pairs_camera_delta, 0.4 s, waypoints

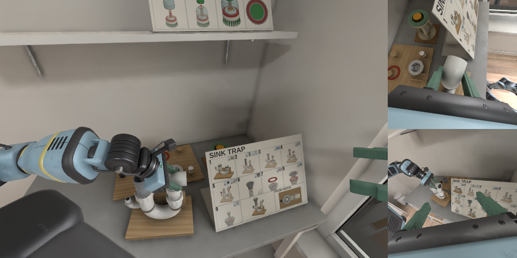R 307 72 296, -68 0 73, 68 -37 64, 110. L -57 165 518, 51 52 69, 24 68 -69, 43. Base. Camera 645, 0 -84 -55

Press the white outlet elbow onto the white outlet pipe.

R: position x=+0 y=+1 z=+0 rotation rx=-0.1 ry=+0.0 rz=+0.0 | L: position x=-1 y=+2 z=+1 grip=+19 | base forward=+0 left=+0 turn_left=+0.0
